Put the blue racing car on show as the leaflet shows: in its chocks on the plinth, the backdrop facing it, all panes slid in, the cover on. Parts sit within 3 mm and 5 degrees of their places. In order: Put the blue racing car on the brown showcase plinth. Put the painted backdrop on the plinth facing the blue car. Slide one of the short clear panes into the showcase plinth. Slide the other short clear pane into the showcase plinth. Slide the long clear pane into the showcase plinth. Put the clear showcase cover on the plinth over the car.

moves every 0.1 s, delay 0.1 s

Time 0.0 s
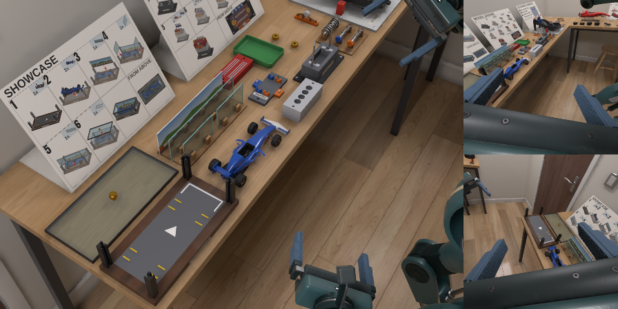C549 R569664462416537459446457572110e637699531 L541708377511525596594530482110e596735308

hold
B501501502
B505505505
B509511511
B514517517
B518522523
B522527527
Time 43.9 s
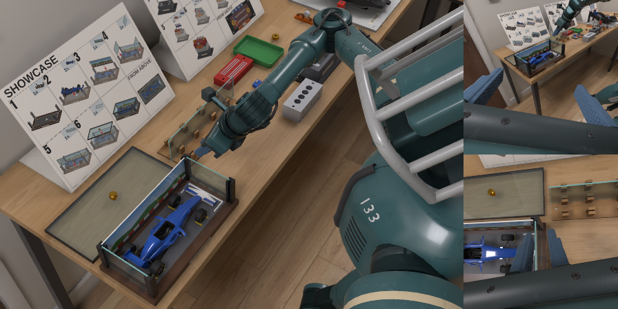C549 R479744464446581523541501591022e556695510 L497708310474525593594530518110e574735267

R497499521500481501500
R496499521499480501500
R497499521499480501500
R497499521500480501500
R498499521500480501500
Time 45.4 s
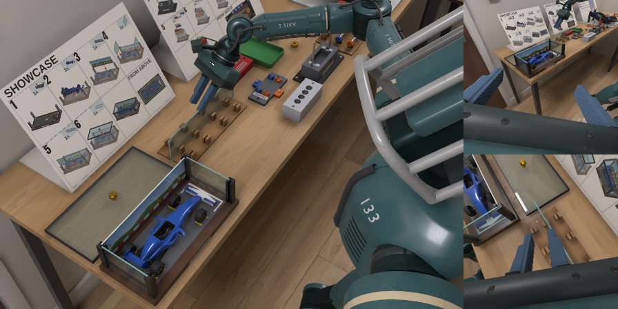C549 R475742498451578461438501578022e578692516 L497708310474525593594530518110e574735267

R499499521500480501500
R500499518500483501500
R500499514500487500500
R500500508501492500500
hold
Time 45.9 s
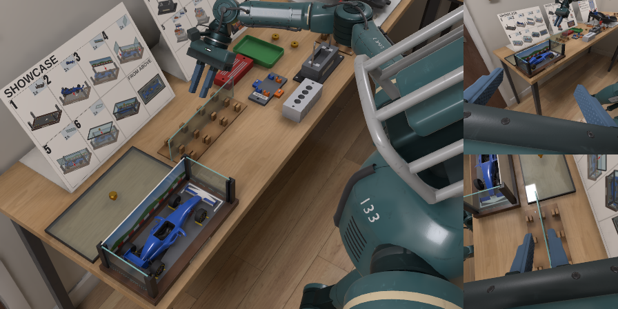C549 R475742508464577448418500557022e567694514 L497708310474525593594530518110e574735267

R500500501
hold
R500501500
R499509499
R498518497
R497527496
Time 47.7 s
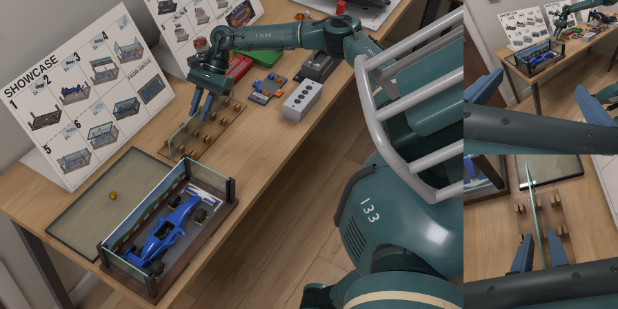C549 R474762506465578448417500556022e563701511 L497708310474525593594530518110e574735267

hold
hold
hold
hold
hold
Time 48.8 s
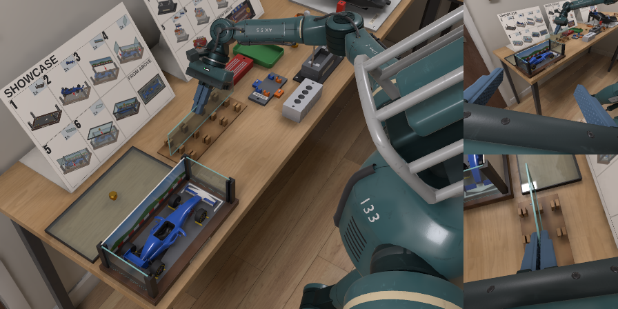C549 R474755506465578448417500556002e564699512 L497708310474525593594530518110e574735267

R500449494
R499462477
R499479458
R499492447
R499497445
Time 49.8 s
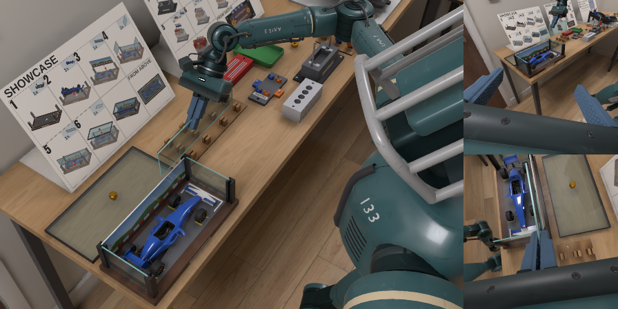C549 R473734471465578448417500556002e566691514 L497708310474525593594530518110e574735267

R499500444
R499500444
R499500444
R499500444e468493486
R498499444e467492484
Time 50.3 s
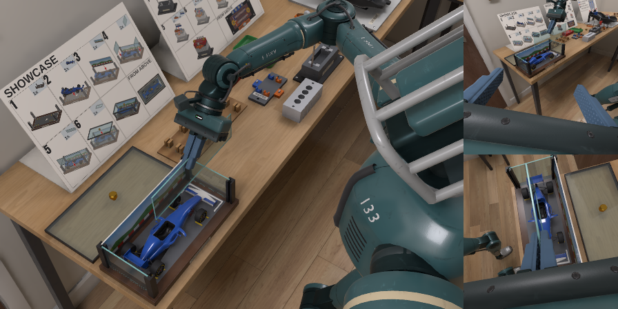C549 R473734442465578448417500556002e555690510 L497708310474525593594530518110e574735267

R499499446e466495481
R499500451
R499504466
R500508481
R501506492
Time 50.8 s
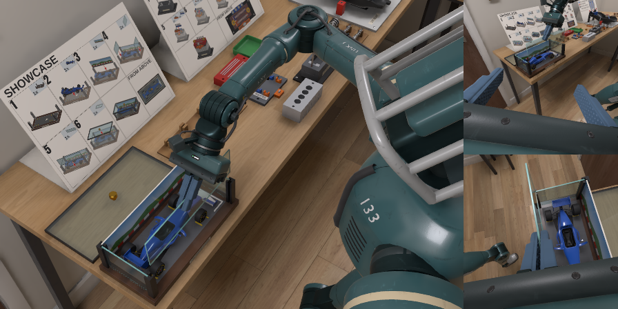C549 R472734413465578448417500556002e539688501 L497708310474525593594530518110e574735267

hold
R500500500
hold
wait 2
R500503500
R500507501500501500500
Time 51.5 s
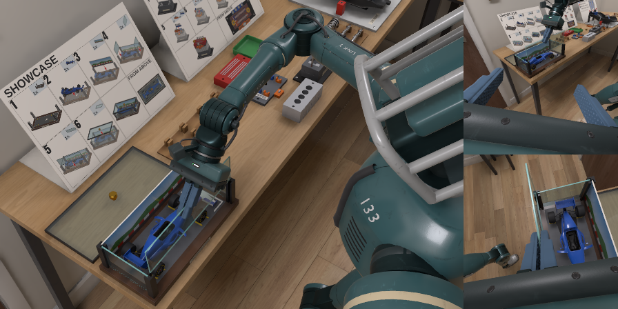C549 R472736411465577447417500556002e538689500 L497708310474525593594530518110e574735267

R500510501
R500512500
R500516500
R499521500
R499527500
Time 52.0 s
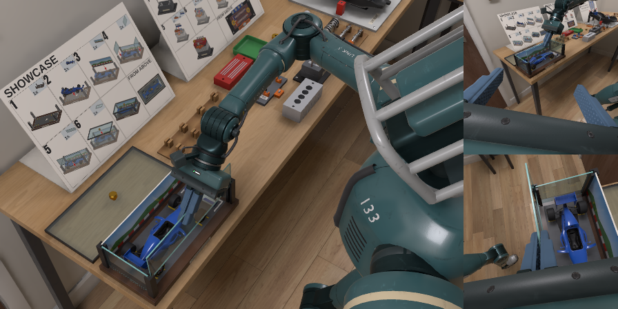C549 R472743411464577448417500556002e537691499 L497708310474525593594530518110e574735267

R500532501
R500529501
R500522500
R500516500e498505497
R500512501e498501498
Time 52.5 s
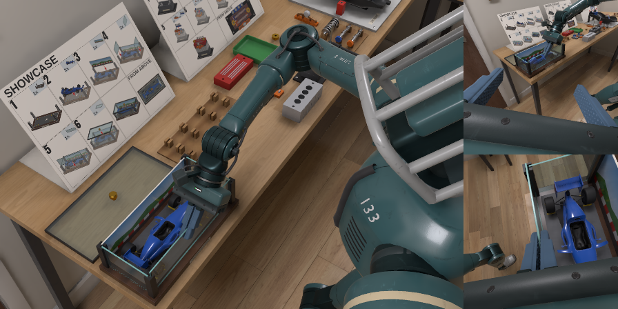C549 R472756411464577448417500556002e537698498 L497708310474525593594530518110e574735267

R500506501e499500499
Re499500499
hold
hold
R500502500500500499514
hold
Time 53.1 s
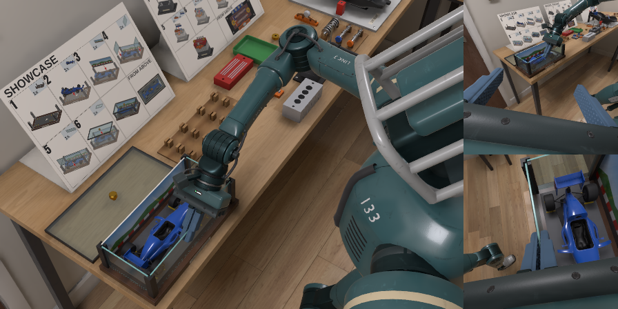C549 R472758411464577447417500556002e537699498 L497708310474525593594530518110e574735267

R500501500
hold
hold
hold
R500490500
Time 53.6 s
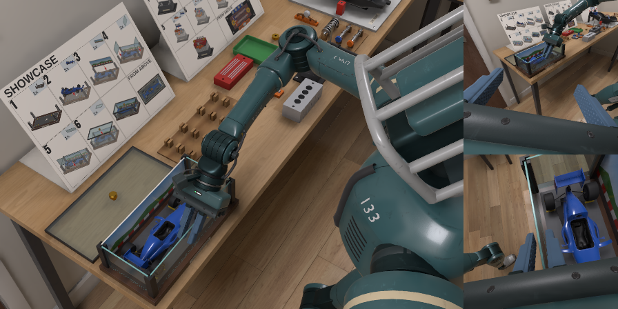C549 R472759411465578447417501556016e537699498 L497708310474525593594530518110e574735267

R499479501500500500534
R497467504
R492463509500501500500
R480472521500502500500
R469488532500503500500
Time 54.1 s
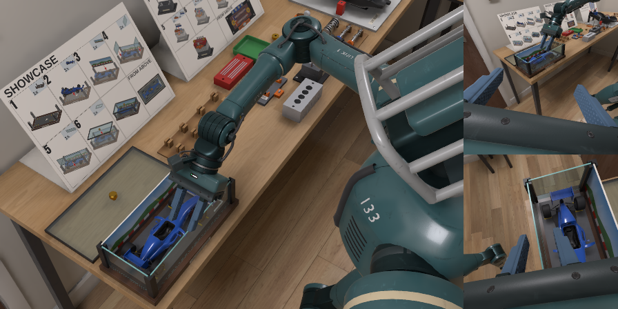C549 R470745414464577448418500557043e538694499 L497708310474525593594530518110e574735267

R462497539499504501500
R462500539499504501500
R462500539499504501500
R462500539500504501500
R461500540500505501500
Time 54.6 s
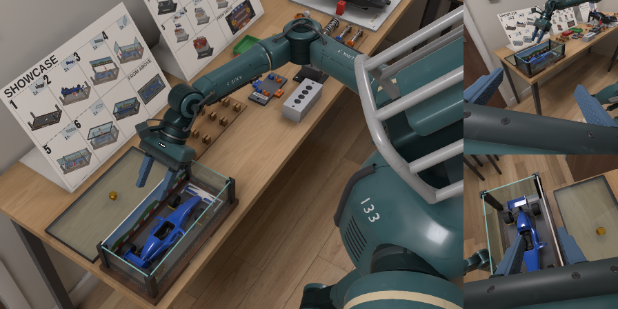C549 R453743431461577449421501562050e538695499 L497708310474525593594530518110e574735267

R462501539500505501500
R462503539499504501500
R464507537499504501500
R475521526500503501500
R486534514
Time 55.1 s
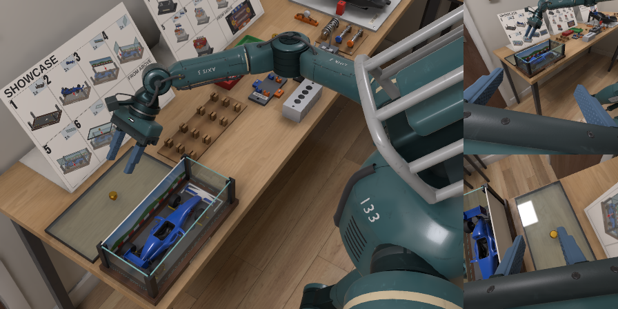C549 R433745452456575451426501567050e531699493 L497708310474525593594530518110e574735267

R494534506
R498525502
R500512500
R500504500500501500500
R500500500
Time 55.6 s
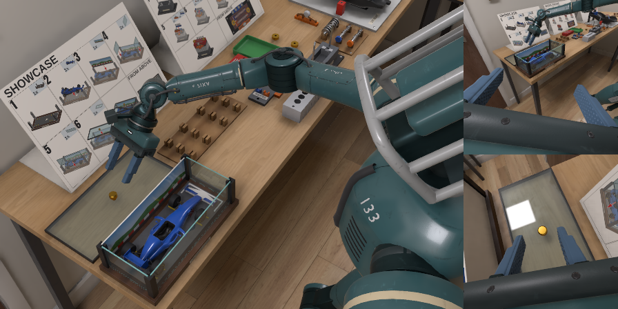C549 R429758455455575452427500568050e528705488 L497708310474525593594530518110e574735267

hold
R500501500
R498506498
R495513495
R492520492
R491524489
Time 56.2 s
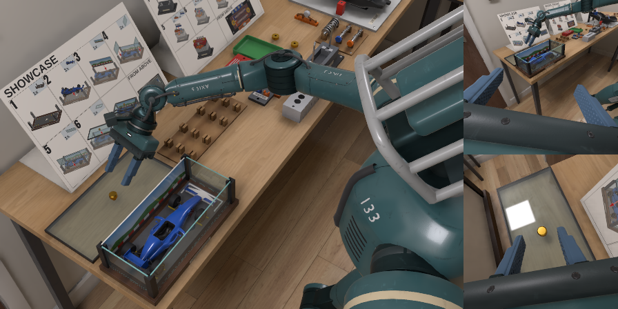C549 R428760455455575452427500569050e527707486 L497708310474525593594530518110e574735267

R491522490
R493518493
R495514496
R497512497
hold
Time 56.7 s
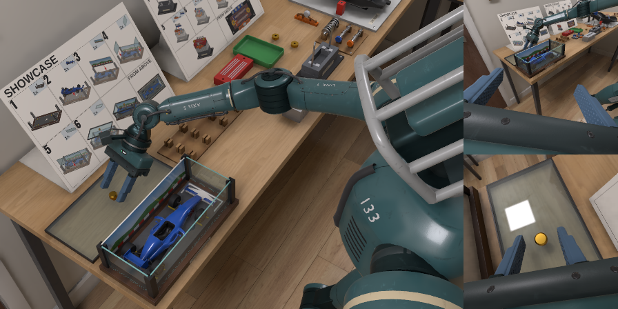C549 R424771450455575452427500569050e522712477 L497708310474525593594530518110e574735267

hold
hold
R500500501500500500460
R500500500500500500460
R500500500500500500460
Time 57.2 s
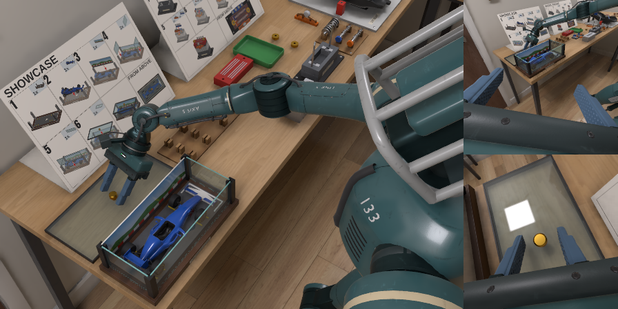C549 R424772450455575452427500569046e522713475 L497708310474525593594530518110e574735267

R500500500500500500460
R500500500500500500467
hold
hold
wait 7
R500492500
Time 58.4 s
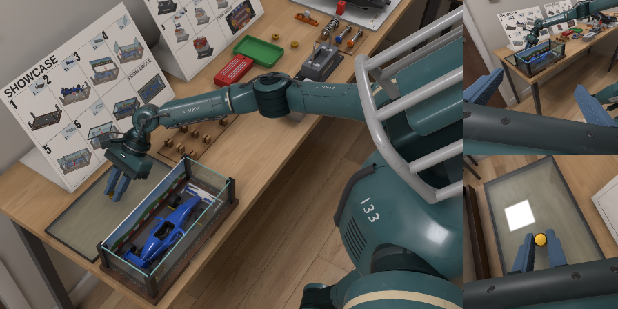C549 R424772450455575452427500569019e522713475 L497708310474525593594530518110e574735267

R500482500
R499468500
R500458500
R500449500
R502447499e504470516
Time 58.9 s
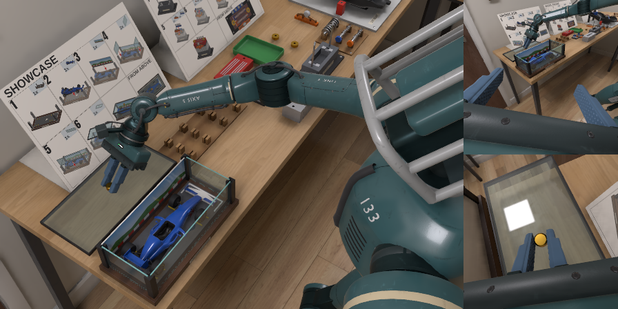C549 R424761450455575452427500569019e523707480 L497708310474525593594530518110e574735267

R513455491
R527469481
R539484474
R545494470
R547500468
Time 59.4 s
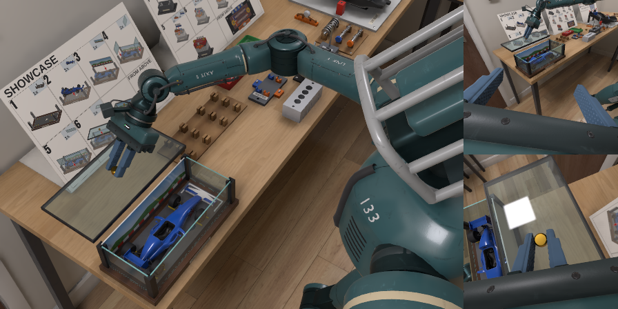C549 R431742445454575452428500569019e530695493 L497708310474525593594530518110e574735267

R547500468
R545499469
R541500472
R529504480
R516507489
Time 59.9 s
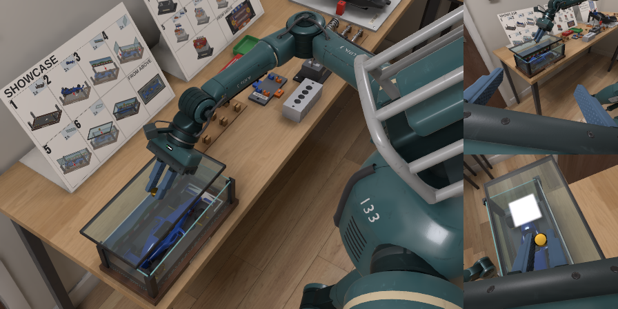C549 R455742429454575452427500569019e540691501 L497708310474525593594530518110e574735267

R506506495
R502502498
hold
hold
R499503501499500498500
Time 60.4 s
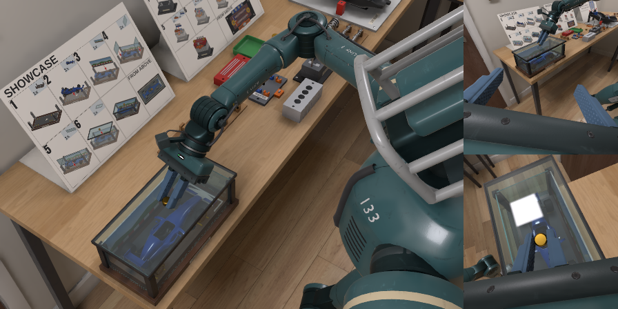C549 R461744425455575452427500569019e541692502 L497708310474525593594530518110e574735267

R499507501498500497500
R499508501
R500506501499500499500
R502503500
R502501499
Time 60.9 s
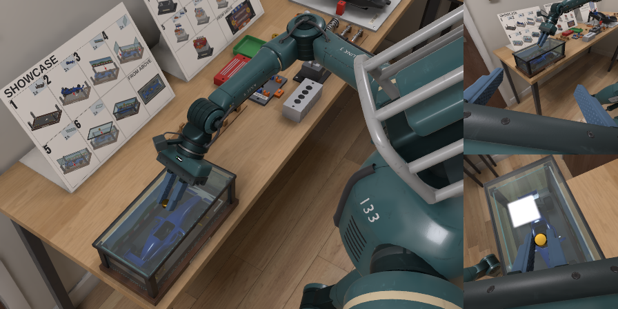C549 R461747425457576450427504568019e540694501 L497708310474525593594530518110e574735267

R502501499501500501500
R501502499501500502500
R501504499501500503500
R500505500501500502500e500499500
Re500499500
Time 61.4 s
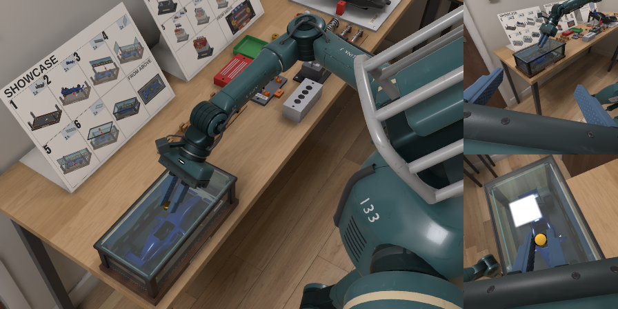C549 R462749425455575451427501569019e541694502 L497708310474525593594530518110e574735267

R500501500
hold
hold
R500501500500500500525
hold
R500501500
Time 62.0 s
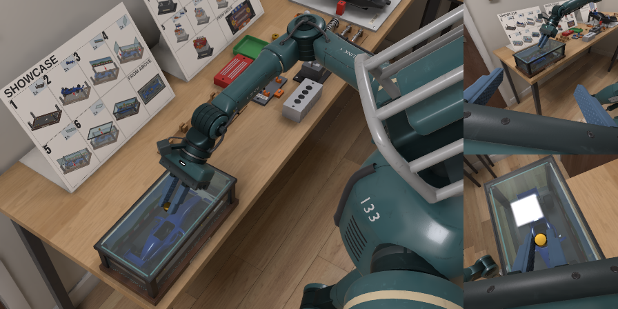C549 R462749425455575452427500569019e541694502 L497708310474525593594530518110e574735268

hold
hold
hold
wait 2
R500489500
R501477500
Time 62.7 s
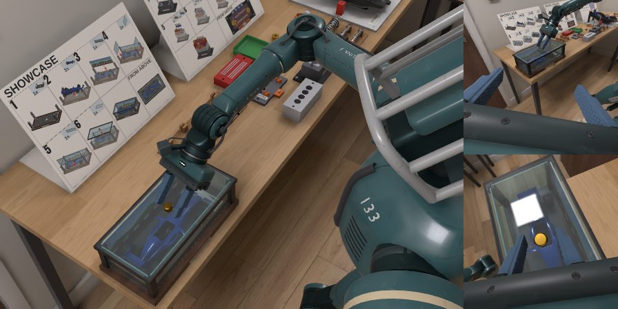C549 R462750425455575452427500569044e541694502 L497708310474525593594530518110e574735268

R507464500
R517458500e512478509 Le500500499
R532460502
R545468502
R549473502
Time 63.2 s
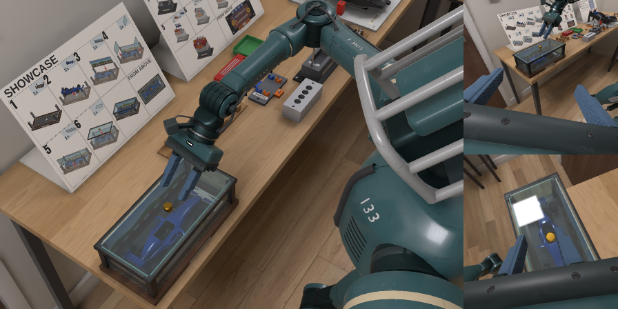C549 R466734425455575452427500569044e546686505 L497708310474525593594530518110e574735267

R546476502
R536482501
R524488501
R512494500
hold
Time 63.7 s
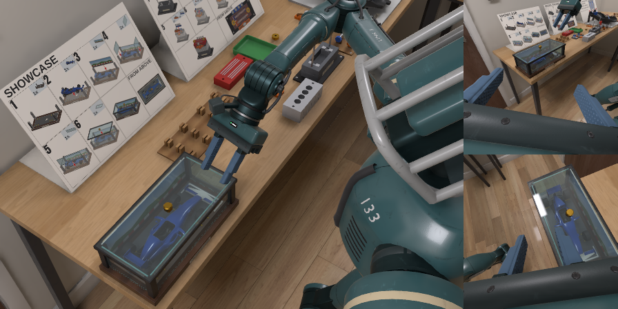C549 R489721426454575452427500569044e561682512 L497708310474525593594530518110e574735267

hold
hold
hold
hold
hold
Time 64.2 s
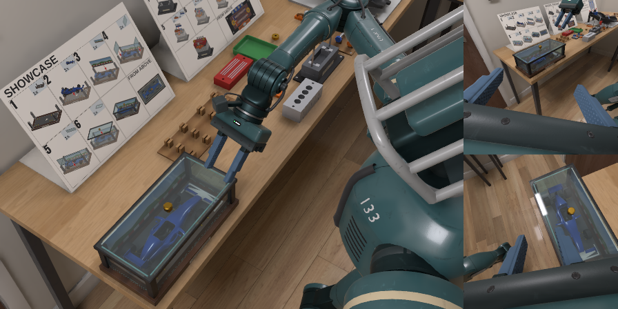C549 R490721426455575452427500569044e561682512 L497708310474525593594530518110e574735267

hold
hold
hold
hold
hold
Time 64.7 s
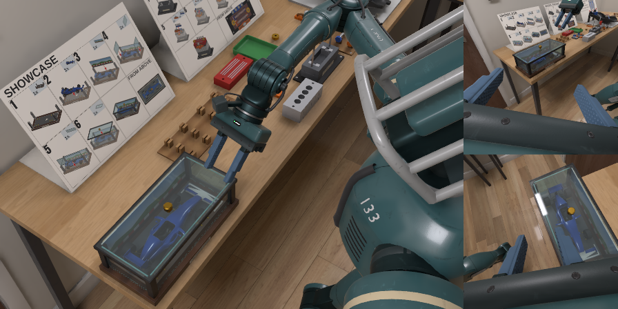C549 R490721426455575452427500569044e561682512 L497708310474525593594530518110e574735267

done
